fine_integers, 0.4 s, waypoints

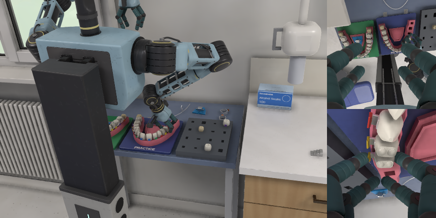R 331 -116 63, 41 -9 -91, 23 97 1, 29, tips 18 -23 131, 19 23 131, -19 7 128, -19 -10 128. L 432 62 480, 0 0 -100, 0 -100 0, 50, tips 19 33 131, 19 -33 131, -19 -33 131, -19 33 131. Base. Camera -851 -679 913, 78 38 -50, 40 -91 -8
33073,-11566,6285,3141,26903,-611,2937,1841,-2283,13067,1857,2274,13091,-1857,709,12768,-1857,-1013,12812,43161,6164,48028,-31408,-13,31,4969,1857,3322,13071,1857,-3267,13092,-1857,-3266,13092,-1857,3287,13093,0,0,0

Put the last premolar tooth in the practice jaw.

33089,-11602,7086,3140,26901,-613,4626,1841,-3425,13072,1857,3480,13049,-1857,2537,12972,-1857,-2641,13016,43167,6143,48027,-31408,-21,24,5023,1857,3345,13073,1857,-3323,13098,-1857,-3323,13099,-1857,3325,13097,-44,-24,-2
